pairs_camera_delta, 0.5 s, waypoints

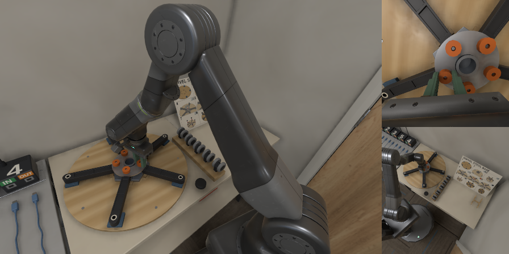R -212 149 729, -9 79 60, -84 -38 38, 27. Base. Camera 641, 9 -79 -61

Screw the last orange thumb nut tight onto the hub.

position x=+0 y=+0 z=+0 rotation rx=-5.5 ry=+51.3 rz=+39.3 grip=-12 | base forward=+0 left=+0 turn_left=+0.0
